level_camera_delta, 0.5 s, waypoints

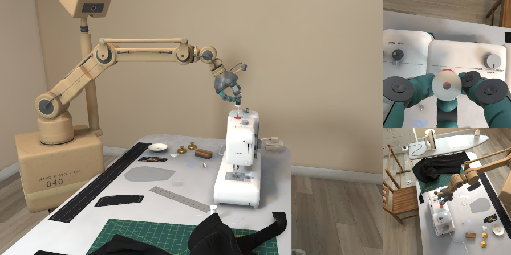R 186 345 1439, 54 84 -7, -52 27 -81, 13, tips 0 -20 119, 18 10 121, -9 5 115. Camera 732, 0 32 95, 100 1 0

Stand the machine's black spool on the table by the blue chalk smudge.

R500485500500500500487t500505497i491495494m500500500
